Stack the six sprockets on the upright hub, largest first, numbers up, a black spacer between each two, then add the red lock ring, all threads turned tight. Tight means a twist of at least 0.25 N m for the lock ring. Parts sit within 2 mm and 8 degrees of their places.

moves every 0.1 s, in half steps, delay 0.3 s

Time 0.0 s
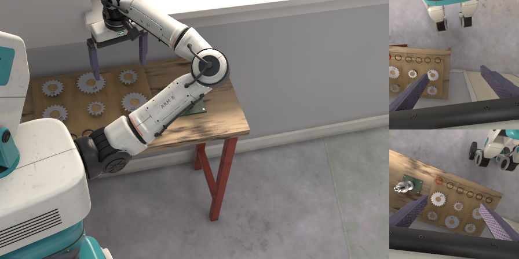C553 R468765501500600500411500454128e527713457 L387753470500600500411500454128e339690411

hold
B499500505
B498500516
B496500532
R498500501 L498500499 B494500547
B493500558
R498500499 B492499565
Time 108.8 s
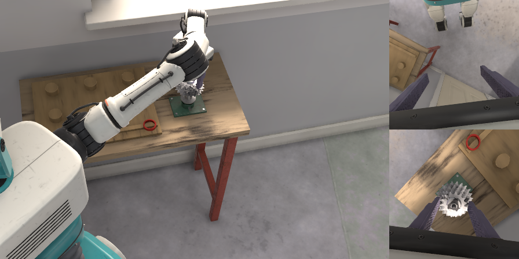C553 R522816540500600500420500560068e514721471 L358753441500600500439500421128e340691369

R468466473500496500500
R448482452500494500500
R433494437500492500500
R425502431501490502500
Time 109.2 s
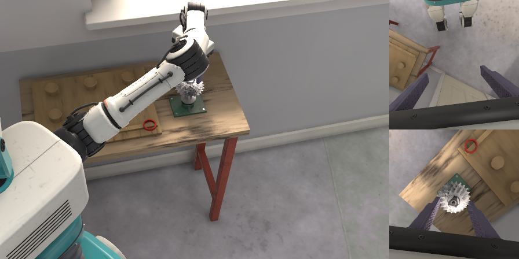C553 R521808539500600500420500560068e514717468 L358753441500600500439500421128e340691369

R423514430499488502500e492466463
R426530433498488501500
R435554443498488501500
R448574454499488502500
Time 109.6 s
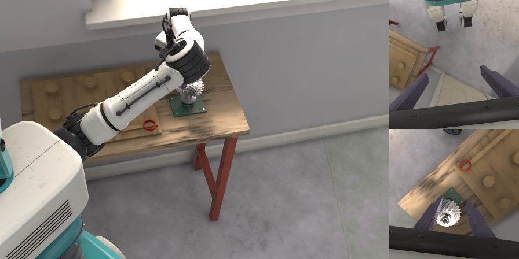C553 R507806526501600501416500555058e514708457 L358753441500600500439500421128e340691369

R464588468499490502500
R478590481501492502500
R489570491500494500500
R495544497
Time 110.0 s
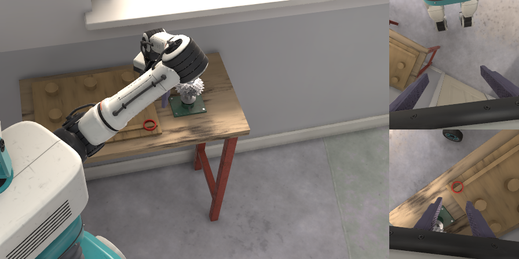C553 R492817514501600500412500547058e512705456 L358753441500600500439500421128e340691369

R500520500
hold
R500500500
hold
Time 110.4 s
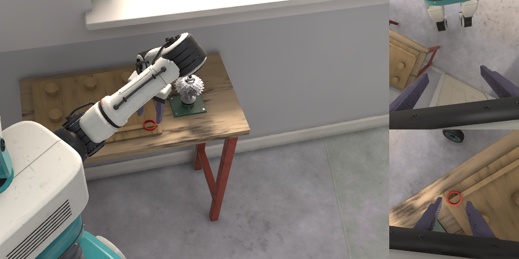C553 R489832511500600500410500543058e511710465 L358753441500600500439500421128e340691369

R500502500
R500512500
R498524501
R498536501
R500542500
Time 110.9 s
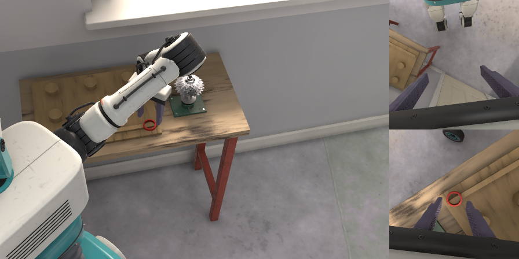C553 R489833511500600500410500543058e511710465 L358753441500600500439500421128e340691369

R500534500
R500518500
R500506500
hold
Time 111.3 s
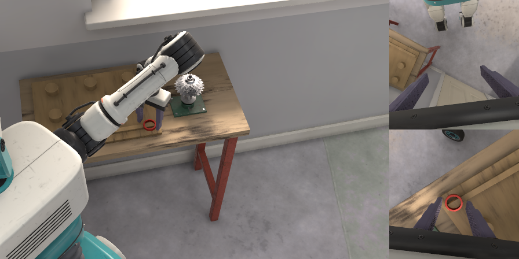C553 R489841511500600500410500543058e511714470 L358753441500600500439500421128e340691369

hold
R500500500500500500472
hold
hold
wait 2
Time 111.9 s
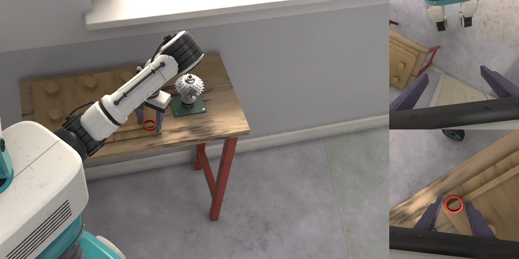C553 R489843511500600500410500543058e510715472 L358753441500600500439500421128e340691369

hold
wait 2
R500482500
R501462502
R503432503501498502500
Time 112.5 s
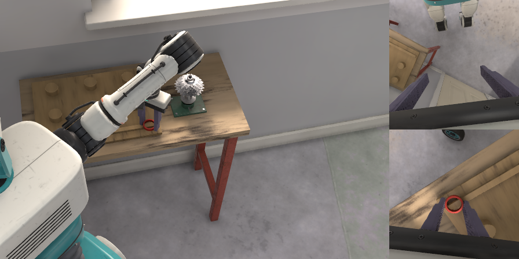C553 R489843511500600500410500543043e510715472 L358753441500600500439500421128e340691369

R508408506
R516398512498496501500
R524400520498494501500
R539410535500494500500
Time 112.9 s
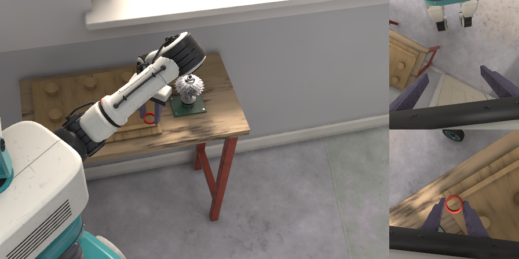C553 R490832512500600501409500542043e511711466 L358753441500600500439500421128e340691369

R554424547500496500500
R568446560498496501500
R577470568500494500500
R580490574499494498500
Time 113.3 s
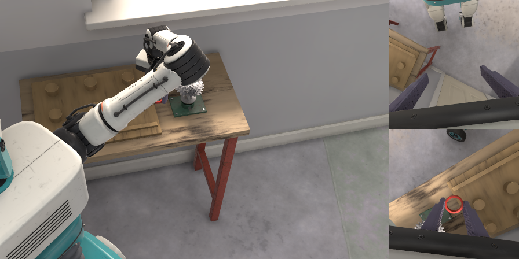C553 R497811518500600501408500539043e513706454 L358753441500600500439500421128e340691369

R579500570
R565512557501498498500
R546524541
R525530522
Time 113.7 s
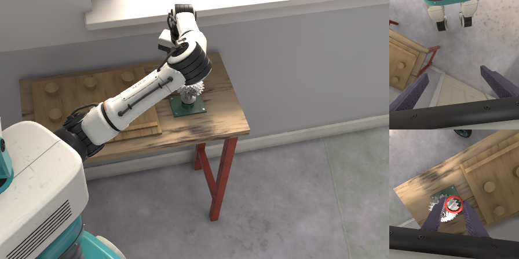C553 R513804533499600499406499535043e515712460 L358753441500600500439500421128e340691369

R508530508
R501520502
hold
hold
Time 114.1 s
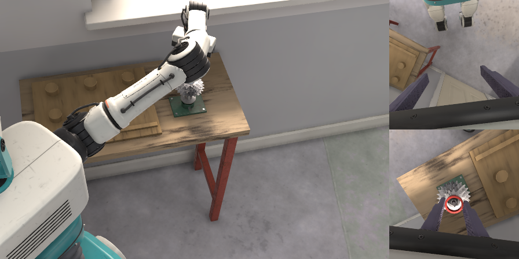C553 R521809540499600500406499534043e515719468 L358753441500600500439500421128e340691369

hold
R499502498
R501504498
R502506499
R501504502
R500504500
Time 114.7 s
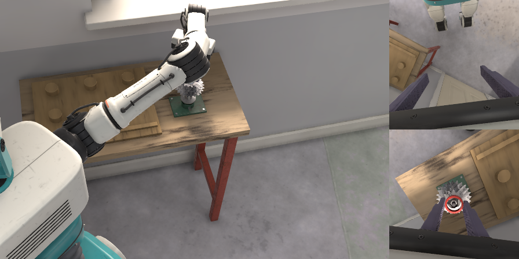C553 R521811540500600500406500535043e515720469 L358753441500600500439500421128e340691369

R499502498
R499502498
R500502500
hold
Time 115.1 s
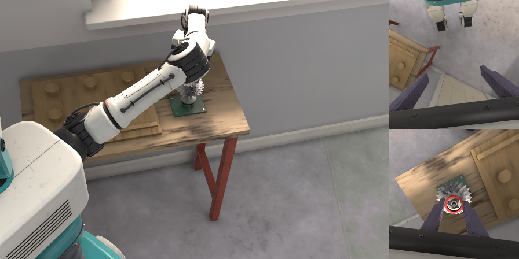C553 R522812540500600500406500535043e515720469 L358753441500600500439500421128e340691369

R500502500
hold
hold
R500504500
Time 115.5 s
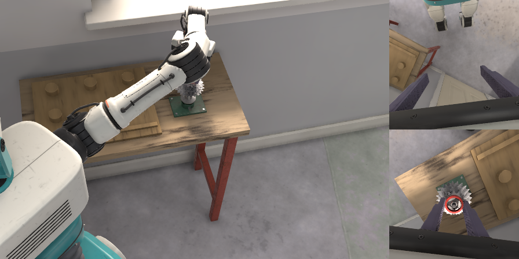C553 R522813540500600500406500535043e515721469 L358753441500600500439500421128e340691369

R500508500500508500500
R500506500500546500500
R500502500500586500500
R498502501500604500500
R498502501500606500500
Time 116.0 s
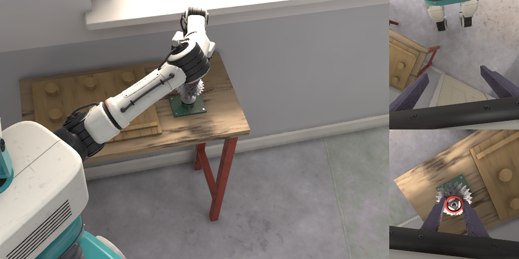C553 R522814540500600500412500548043e514720469 L358753441500600500439500421128e340691369

R498502501501606502500
R498502501501606502500
R498502501500608500500
R498502501500608500500
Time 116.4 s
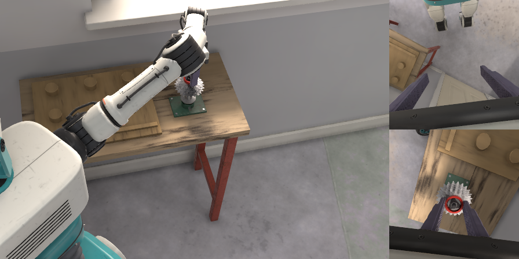C553 R522814540500600500464500593043e512717471 L358753441500600500439500421128e340691369

R498502501501606502500
R498502501501606502500
R500502500500608500500
R500502500500608500500
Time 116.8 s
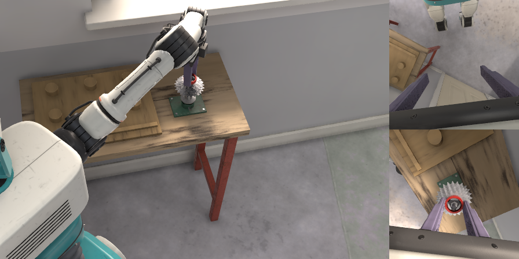C553 R522814540500600500553500585043e506712475 L358753441500600500439500421128e340691369

R500502500500606500500
R500502500498606501500
R500502500498606501500
R500502500500606500500
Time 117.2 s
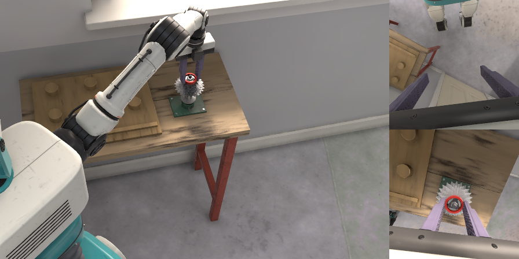C553 R522814540500600501596500529043e502709477 L358753441500600500439500421128e340691369

R500502500500606500500
R500502500500608500500
R500502500500608500500
R500502500500606500500
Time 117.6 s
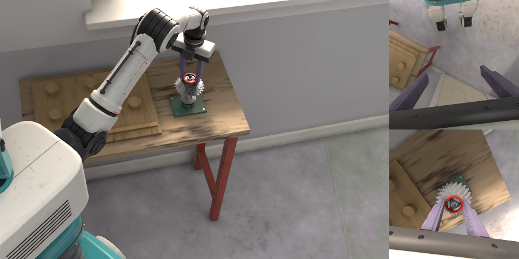C553 R522814540500600500581500441043e494707482 L358753441500600500439500421128e340691369

R500502500500606500500
R500502500501606502500
R500502500500606500500
R500502500500606500500
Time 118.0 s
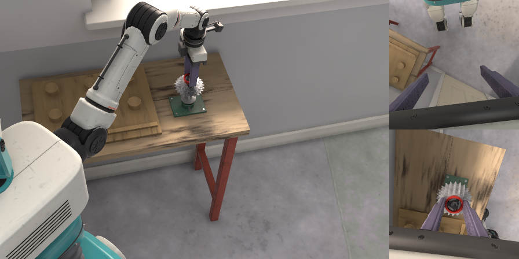C553 R522814540500600500522500402043e488706486 L358753441500600500439500421128e340691369

R500502500500608500500
R500502500500608500500e461510525
R500502500500606500500
R500502500500598500500
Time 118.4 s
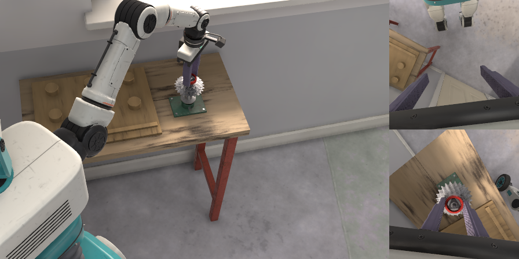C553 R522814540500600500444500417043e482707490 L358753441500600500439500421128e340691369

R500500500500560500500
R500500500500520500500
hold
hold
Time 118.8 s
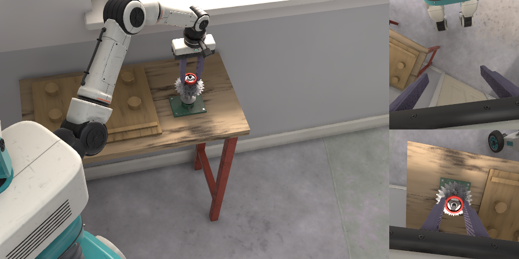C553 R522814540500600500403500478043e474709495 L358753441500600500439500421128e340690369

R500502500500500500510
R500502500500500500508
hold
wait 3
R500498500500476500500
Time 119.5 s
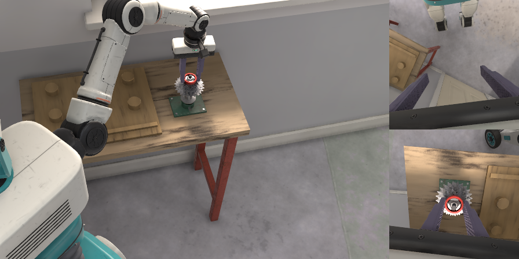C553 R522814540500600500402500481043e474709495 L358753441500600500439500421128e340690369

R500498500500430500500
R500500500500400500500
R500500500500394500500
R500500500500392500500
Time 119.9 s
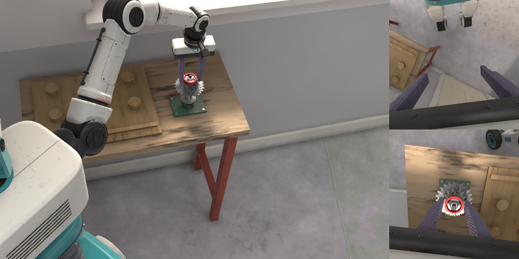C553 R522814540500600500403500474051e474709495 L358753441500600500439500421128e340690369

R500500500502392499500
R500498500502392499500
R500498500499392498500
R500500500499392498500
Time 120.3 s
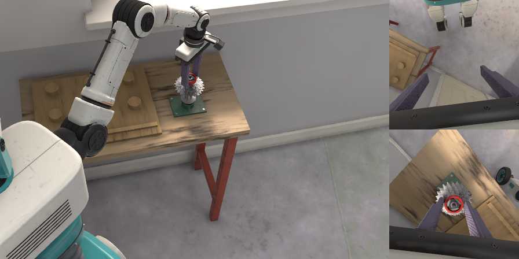C553 R522814540499600500460500408051e483706489 L358753441500600500439500421128e340690369

R500500500500392500500
R500500500500392500500
R500500500500392500500
R500500500500392500500
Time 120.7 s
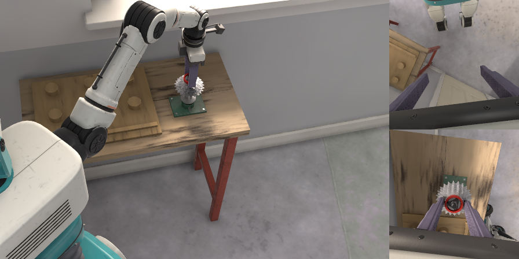C553 R522814540500600500531500405051e488706486 L358753441500600500439500421128e340690369

R500500500500392500500
R500500500500392500500
R500500500500392500500
R500498500500392500500
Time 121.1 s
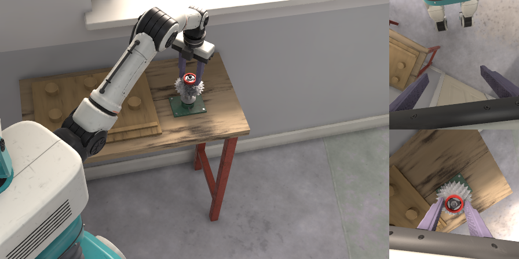C553 R522814540500600500591500459051e496707481 L358753441500600500439500421128e340690369

R500498500500392500500e523512485
R500500500500392500500
R500500500500392500500
R500500500500392500500
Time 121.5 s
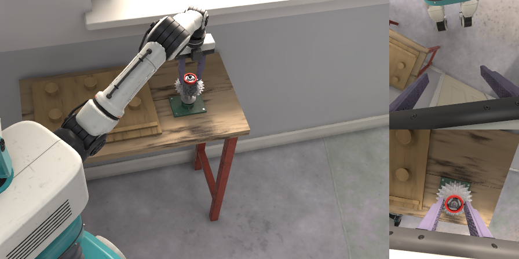C553 R522814540500600500591500540051e503710477 L358753441500600500439500421128e340690369

R500500500500392500500
R500500500498392501500
R500500500500392500500
R500500500500392500500
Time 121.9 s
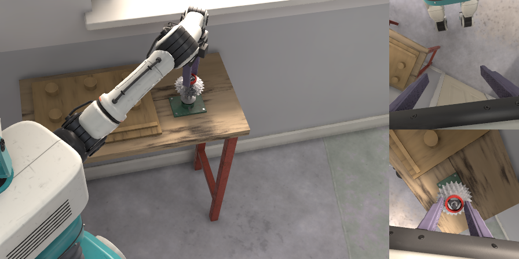C553 R522813540500600501522499598051e509714472 L358753441500600500439500421128e340690369

R501500498499392498500
R500500500499392498460
R500500500500392500460
R501500502500418500460
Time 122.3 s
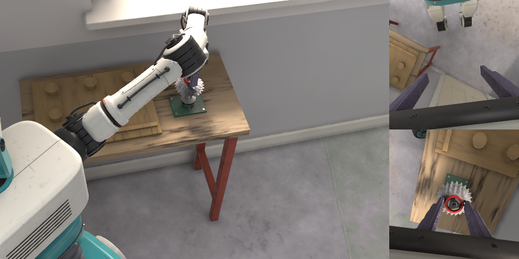C553 R522813540499600500451500587051e513718470 L358753441500600500439500421128e340690369

R500500500500462500500
R500500500500514500460
R500500500500568500490
R500500500500600500490
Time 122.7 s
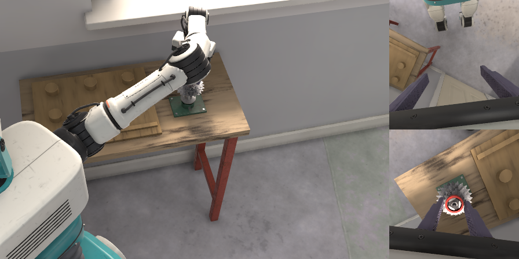C553 R522813540500600500405499530043e516722469 L358753441500600500439500421128e340690369

R500500500500608500490
R500500500500610500500
R500500500500610500500
R500500500500608500500
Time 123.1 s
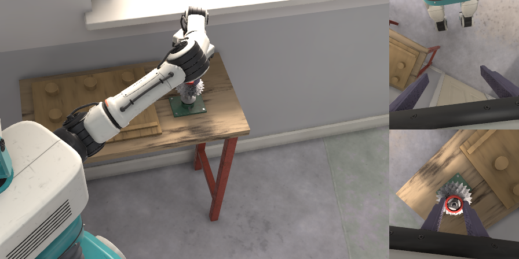C553 R522813540500600500424500565043e514719470 L358753441500600500439500421128e340690369

R500500500500608500500
R500500500500608500500
R500500500500608500500
R499500498500610500500
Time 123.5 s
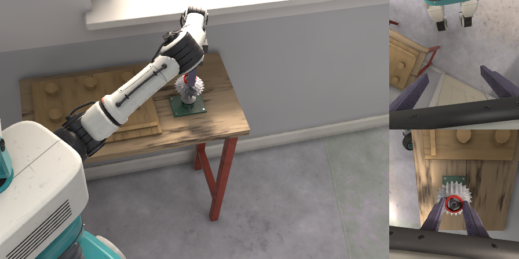C553 R522813540500600500498500600043e510715472 L358753441500600500439500421128e340690369

R499500498500610500500
R499500498501608502500
R499500498500608500500
R499500498498608501500
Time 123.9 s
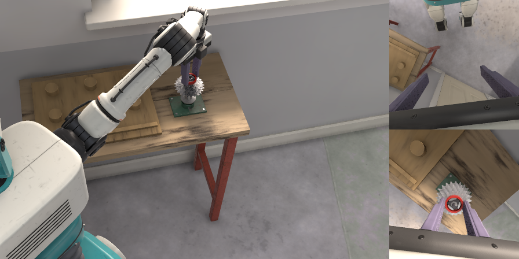C553 R522813540500600500573500569043e505711475 L358753441500600500439500421128e340690369

R499500498498608501500e465488524
R499500498498608501500
R499500498499608502500
R499500498501608502500
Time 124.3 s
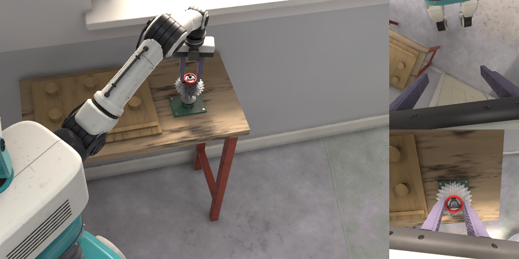C553 R522813540500600501600500493043e499708479 L358753441500600500439500421128e340690369

R499500498500608500500
R499500498500608500500
R499500498501610502500
R499500498501610502500
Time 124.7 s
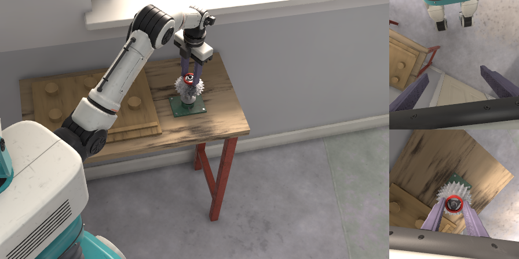C553 R522814540500600500562500421043e492706484 L358753441500600500439500421128e340690369

R499500498500608500500
R500500500500608500500
R500500500500608500500
R500500500500608500500
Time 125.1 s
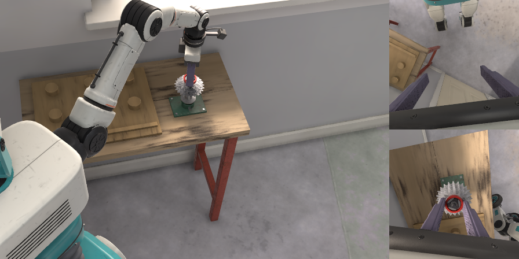C553 R522814540500600500483500401043e484706488 L358753441500600500439500421128e340690369

R500500500500608500500
R500500500500584500500
R500500500500538500500
R500500500500508500500
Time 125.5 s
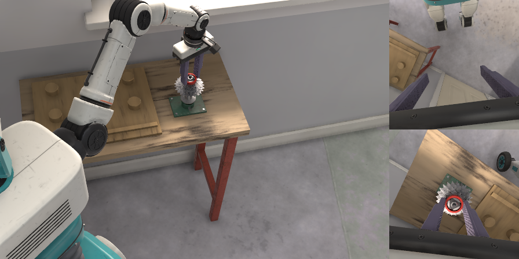C553 R522814540500600500416500446043e477707493 L358753441500600500439500421128e340690369

hold
hold
R500500500500500500510
R500500500500500500508
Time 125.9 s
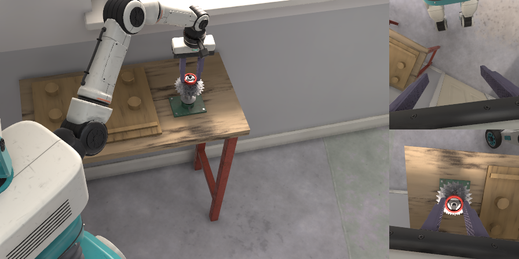C553 R522814540500600501402500481043e474708495 L358753441500600500439500421128e340690369

hold
hold
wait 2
R500500500500476500500
R500500500500430500500e514496492
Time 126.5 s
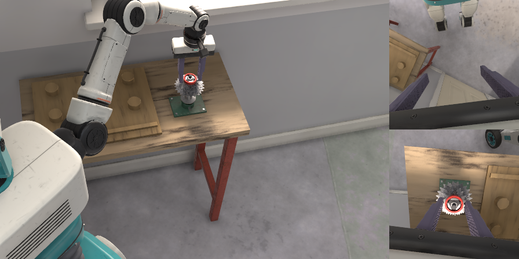C553 R522814540500600500402500481051e474708495 L358753441500600500439500421128e340690369

R500500500500400500500
R500500500500392500500
R500500500500392500500
R500502500499392498500
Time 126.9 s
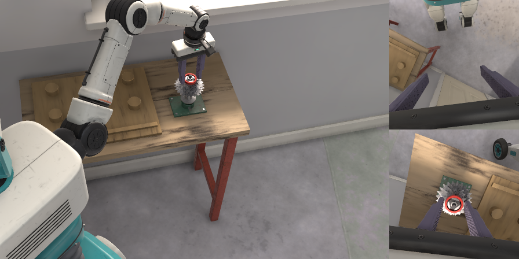C553 R522814540500600500414500449051e476708494 L358753441500600500439500421128e340690369

R500502500499392498500
R499500498500392500500
R500500500500392500500
R500500500500392500500
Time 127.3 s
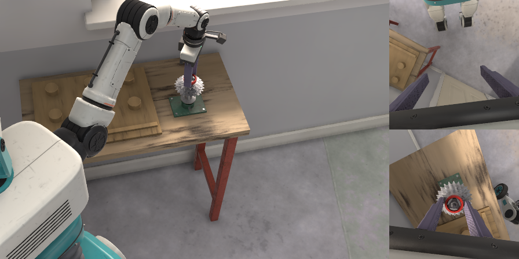C553 R522814540500600500480500402051e483706489 L358753441500600500439500421128e340691369

R500500500500392500500
R500500500500392500500
R500500500500392500500
R500500500500392500500
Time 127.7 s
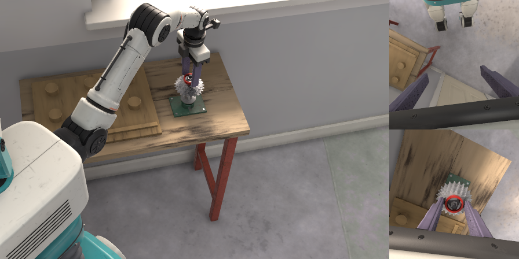C553 R522814540500600500567500426051e492706483 L358753441500600500439500421128e340691369

R500502500500394500500
R500502500500394500500
R500500500500392500500
R500500500500392500500
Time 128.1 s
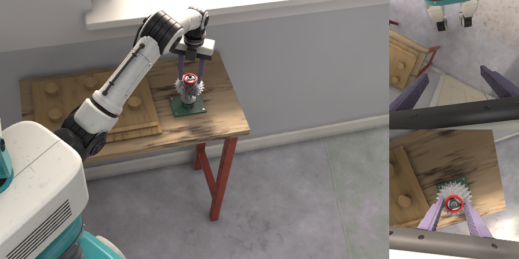C553 R522814540500600500599500490051e498708480 L358753441500600500439500421128e340691369

R499500498500392500500
R500500500500392500500
R500500500500392500500
R500500500500392500500
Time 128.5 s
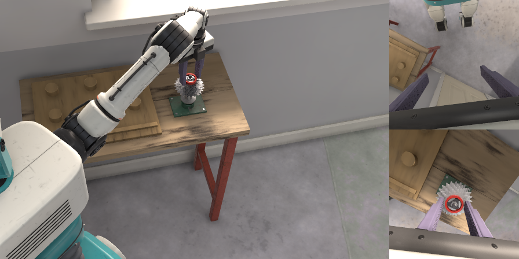C553 R522814540500600500568500574051e506712475 L358753441500600500439500421128e340691369

R500500500500392500500
R502500499500392500500
R500500500499392498500
R500502500499392498500
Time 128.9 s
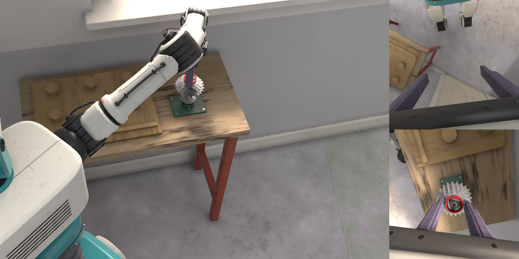C553 R521814540500600501501499600051e510715472 L358753441500600500439500421128e340691369

R500502500500392500460
R500500500500392500460
R500500500500416500460
R500500500500460500500
